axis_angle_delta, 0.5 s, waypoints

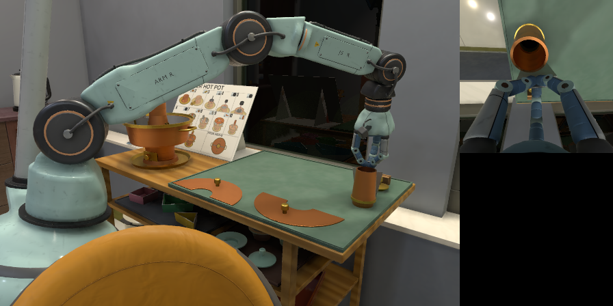R 634 -197 107, 11 10 -99, 22 97 12, 1, tips 0 -8 145, 7 2 146, -9 5 147. Base. Camera -163 -704 389, 55 79 -28, 82 -57 -1

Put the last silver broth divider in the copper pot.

position: -1.5 3.4 4.8; rotation: -0.09 -0.60 -0.80 0.8; gripper: 0.0; thumb: 0.0 0.8 -0.4; index: -1.3 -0.5 -0.7; middle: 1.6 -0.9 -1.0
base: 0.0 0.0 0.0
